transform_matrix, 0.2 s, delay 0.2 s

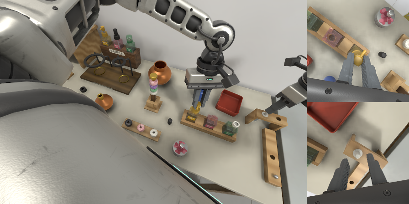R 525 -164 122, 0 0 -100, 86 -51 0, 34. L 374 57 135, -24 -19 -95, -62 78 0, 16. Base. Head 37 57. Camera 96 42 500, 43 33 -84, 60 -80 0
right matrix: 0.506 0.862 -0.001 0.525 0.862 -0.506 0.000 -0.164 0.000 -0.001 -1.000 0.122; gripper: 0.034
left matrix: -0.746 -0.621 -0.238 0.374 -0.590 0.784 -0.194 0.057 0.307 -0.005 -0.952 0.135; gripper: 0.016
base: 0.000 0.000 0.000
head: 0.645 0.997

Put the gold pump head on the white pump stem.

right matrix: 0.506 0.862 -0.001 0.524 0.862 -0.506 0.000 -0.163 0.000 -0.001 -1.000 0.121
left matrix: -0.731 -0.642 -0.233 0.374 -0.609 0.767 -0.201 0.057 0.308 -0.004 -0.951 0.133; gripper: 0.008
